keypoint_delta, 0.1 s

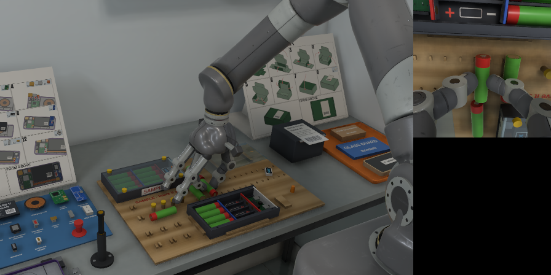R 56 686 1045, -3 100 -2, -85 -3 -52, 9, tips 0 -17 175, 30 107 170, 0 15 177, -30 107 170. Camera 720, 3 47 88, 100 -7 0

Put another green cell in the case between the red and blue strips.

R500500500492500495507501505t500513494i500492505m500480491r500492505
